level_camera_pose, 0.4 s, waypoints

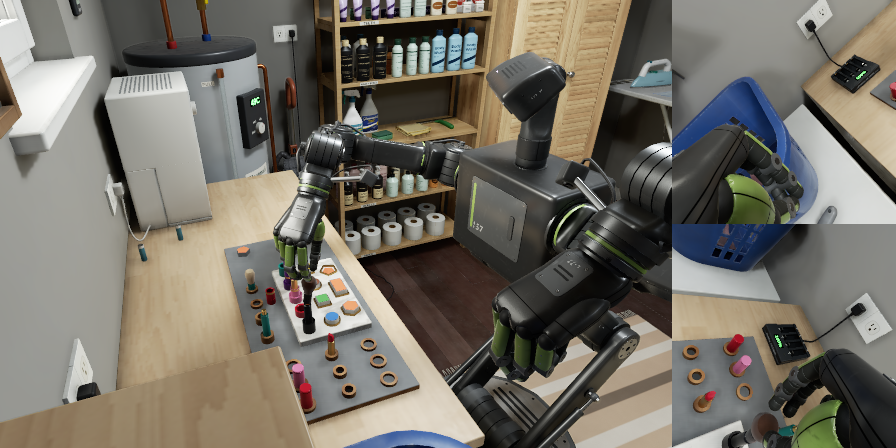R -69 494 702, 0 100 0, -47 0 -88, 18, tips 16 30 124, 24 62 125, 6 64 125, -10 40 66, -21 39 60. L 182 370 344, 0 100 -1, 97 0 23, 0, tips 15 -41 123, 24 -49 125, 6 -50 125, -10 -41 61, -22 -40 55. Camera 674, -2 49 87, 100 3 0
R483624425500600500453500412018t500500500i500500500m500500500r500500500l500500500 L546592336500600499597500523000t500500500i500500500m500500500r500500500l500500500

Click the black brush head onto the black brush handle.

R483624425500600500452500412005t499507500i500492500m500493500r500500499l499500499 Lt501498499i499501499m500501499l500499500
